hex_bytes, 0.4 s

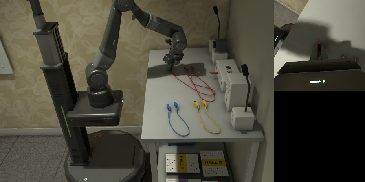R 121 822 1459, -22 91 36, 85 0 53, 10. Base. Camera 843, -5 55 83, 100 9 0

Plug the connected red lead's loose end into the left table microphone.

93097265B6AF816B66FFF800800800
